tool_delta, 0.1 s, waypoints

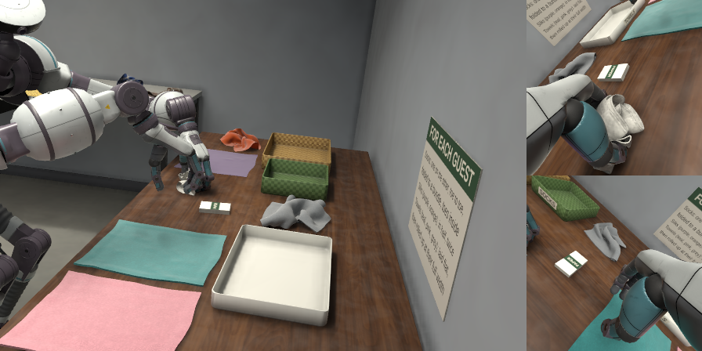R -192 471 1210, 0 100 -1, 98 0 18, 49, tips 21 23 153, 30 93 154, 6 93 154. L -178 582 1517, -1 100 0, -70 -1 72, 51, tips 21 -22 153, 30 -93 155, 6 -93 155. Base. Camera 1402, 3 33 94, 100 -9 0

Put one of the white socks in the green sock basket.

R501501500500500500499t500500500i500500500m500500500 L500500499500500500490t500495500i500505500m500506500 B500500500
